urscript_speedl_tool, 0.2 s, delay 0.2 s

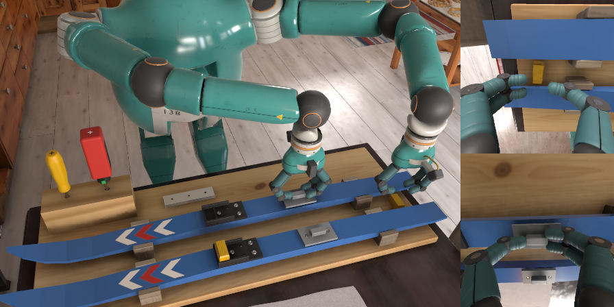R 147 671 636, 0 100 1, 96 0 29, 26, tips 0 -24 129, 12 19 130, -12 20 131. L 380 676 655, 0 100 1, -98 0 -22, 29, tips 0 24 130, 12 -22 131, -12 -23 131. Base. Camera 740, 0 65 76, 100 1 0

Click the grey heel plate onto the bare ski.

speedl(in_tool([-0.001, 0.000, 0.007, 0.00, 0.00, 0.00]), a=5) # right
rq_move(235) # right
set_thumb([0.000, 0.008, -0.001]) # right
set_index([0.000, -0.008, -0.002]) # right
set_middle([0.000, -0.008, -0.004]) # right
speedl(in_tool([0.000, 0.000, 0.000, 0.00, 0.00, 0.00]), a=5) # left
rq_move(195) # left
set_thumb([0.000, 0.000, 0.000]) # left
set_index([0.000, 0.000, 0.000]) # left
set_middle([0.000, 0.000, 0.000]) # left
set_base([0.000, 0.000, 0.00])
